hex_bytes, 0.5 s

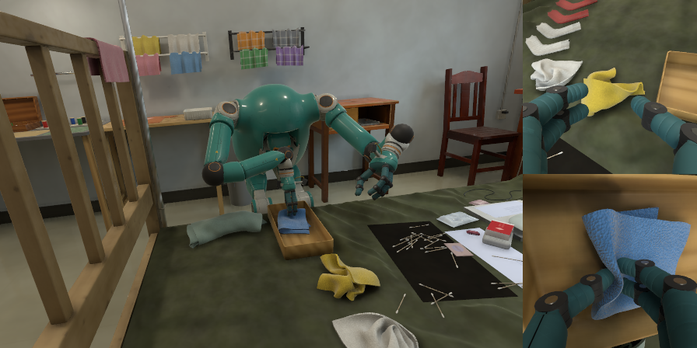R 86 547 1106, 5 97 -26, 17 -26 -95, 1, tips 0 -4 146, 12 14 147, -12 13 147. L 298 361 831, -62 62 -49, -44 25 86, 42, tips 0 30 146, 12 -29 147, -12 -29 146. Base. Camera 597, -2 32 95, 100 6 0

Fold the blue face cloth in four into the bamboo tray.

80A8E26338FE7FC803FFF800800800800800800800800800800800800800800800AB9800800800800800800800800800800800800
